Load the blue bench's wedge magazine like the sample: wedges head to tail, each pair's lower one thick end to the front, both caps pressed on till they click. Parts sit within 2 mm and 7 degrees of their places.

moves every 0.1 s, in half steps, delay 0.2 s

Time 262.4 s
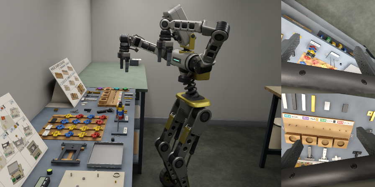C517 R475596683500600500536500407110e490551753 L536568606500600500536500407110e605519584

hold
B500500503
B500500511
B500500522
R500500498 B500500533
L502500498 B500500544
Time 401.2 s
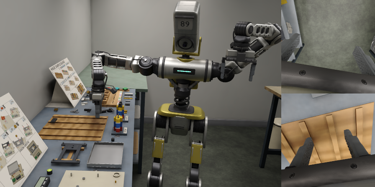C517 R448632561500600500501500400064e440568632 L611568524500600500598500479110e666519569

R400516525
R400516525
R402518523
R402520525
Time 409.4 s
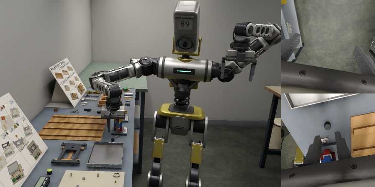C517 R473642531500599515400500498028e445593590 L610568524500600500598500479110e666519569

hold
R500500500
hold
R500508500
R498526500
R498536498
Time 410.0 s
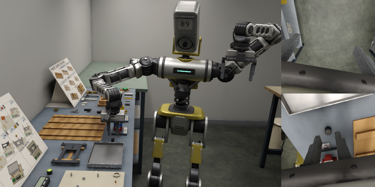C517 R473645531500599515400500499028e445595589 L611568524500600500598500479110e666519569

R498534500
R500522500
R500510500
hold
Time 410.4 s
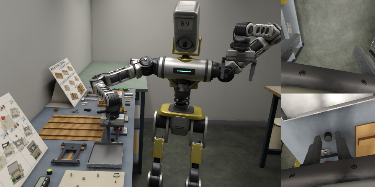C517 R472651531500599515400500499028e446597589 L610568524500600500598500479110e666519569

hold
R500500500498500500472
hold
hold
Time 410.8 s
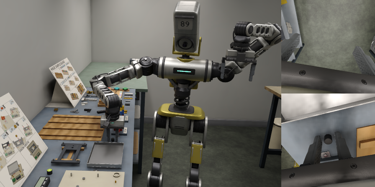C517 R472653531500599515400500498028e446597589 L611568524500600500598500479110e666519569

hold
R500488500
R500470500
R500446500
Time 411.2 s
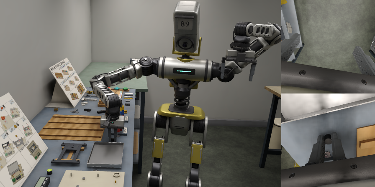C517 R472653531500599514400500498015e446597590 L611568524500600500598500479110e666519569

R500422502
R501406506e491458495
R504400513e489442494
R506408531502500500500e482434514
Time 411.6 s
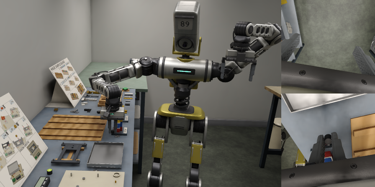C517 R472639531500599514400500499015e445593589 L610568524500600500598500479110e666519569

R511426556e479446536
R514456577e481466550
R517490585
R515516571
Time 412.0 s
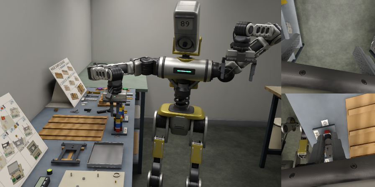C517 R474621540499599514400499498015e441581593 L611568524500600500598500479110e666519569

R509530541
R504526517
R501514504
hold
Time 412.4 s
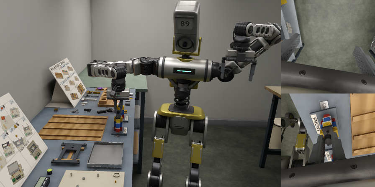C517 R477625552499599515400500498015e439579604 L611568524500600500598500479110e666519569

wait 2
R498500500
R498502500
R498506500
R498512500
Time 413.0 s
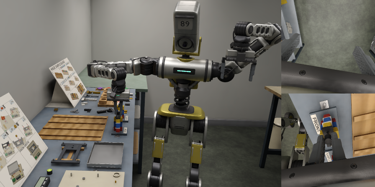C517 R477626552500599515400500498015e438579604 L611568524500600500598500479110e666519569

R500512500
R500512500
R500512500
R500512500
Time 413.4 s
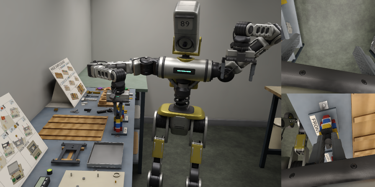C517 R477627552500599515400500499015e438580605 L611568524500600500598500479110e666519569

R500512500
R500516500
R500522500
R500524500
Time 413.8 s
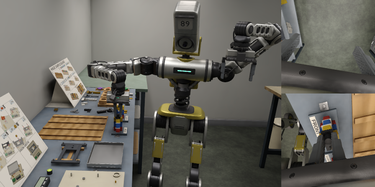C517 R477629552499599514400500499015e439580605 L611568524500600500598500479110e666519569

R500524500
hold
hold
hold
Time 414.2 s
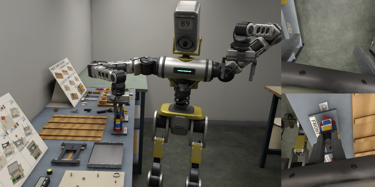C517 R477629552499599514400499499015e439580605 L611568524500600500598500479110e666519569

R500512502
R500502502
R500500502
R500498500
R500496500
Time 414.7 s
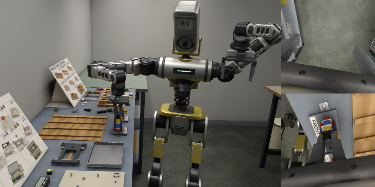C517 R477629552500599515400500498015e439580605 L611568523500600500598500479110e666519569

R500494500
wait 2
R500496502
R500500502500502500510
R500500502500500500508
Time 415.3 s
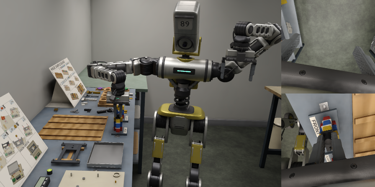C517 R477629552500599515400500499015e439580605 L610568523500600500598500479110e666519569

R500500500
hold
R500498498
R500484500
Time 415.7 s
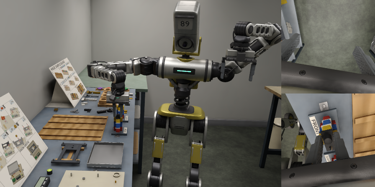C517 R477629552500599514400500499023e438580605 L610568524500600500598500479110e666519569

R500472500
R500472498492500501500
R501480496482500500500
R501482496480500499500
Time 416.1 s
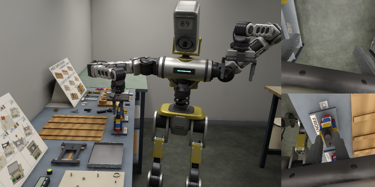C517 R477625552500599514400500499023e438580605 L611568524500600500598500479110e666519569

R501480496482500500505
R501476496
R500474498
R500482500
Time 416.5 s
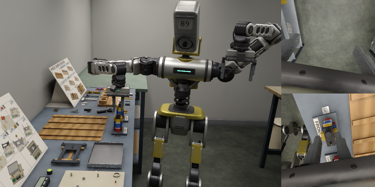C517 R477621551500600500400500499028e438577610 L611568524500600500598500479110e666519569

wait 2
R500500500
hold
B494500505
B483500514
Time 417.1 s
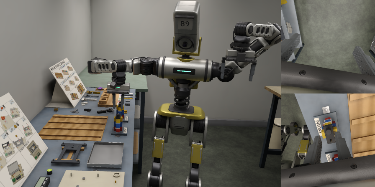C517 R477618551500600500400500499028e438577610 L611568524500600500598500479110e666519569

B471499525
R501498504498500500500 L503498506 B460499534
B451498542
B444498548
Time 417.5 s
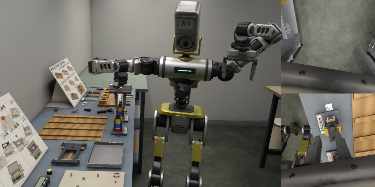C517 R481618554500600500400500495028e439577611 L615568531500600500599500483110e669519579

B438497553
R500498500 B435497556
B434496557
R500500500 B436496556
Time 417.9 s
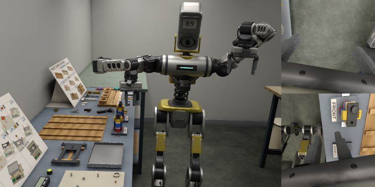C517 R493618565500600500402500481028e444577617 L630568562500600500600500497110e677519617

L500500500 B439497552
B445498547
B453498541
B462498534
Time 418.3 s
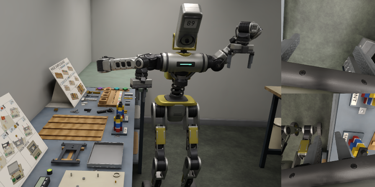C517 R506617581500600500406500465028e449577623 L641568601500600500599500514110e679519662

B473499524
L499500496 B484500514
R498502498 B495500502
R498502498 B500500487
